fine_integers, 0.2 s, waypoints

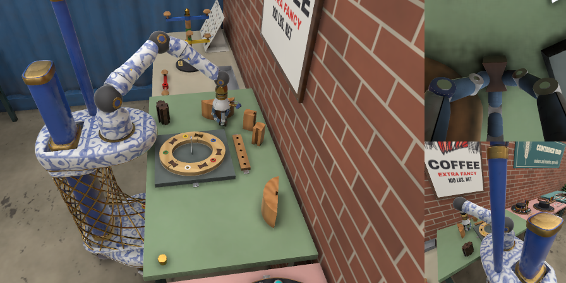R 554 164 26, 0 0 -100, -85 -53 0, 13, tips 0 -14 146, 14 8 146, -12 7 146. Base. Camera 355 -1145 1068, 8 74 -67, 99 -13 -2
55418,16409,2591,27483,-15186,-30,1331,0,-1431,14592,1355,808,14624,-1205,688,14600,0,0,0

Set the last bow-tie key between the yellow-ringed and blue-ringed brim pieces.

55453,16427,5671,27488,-15193,-22,35,0,326,13543,-1000,-567,12964,991,-556,13057,-2,-2,2
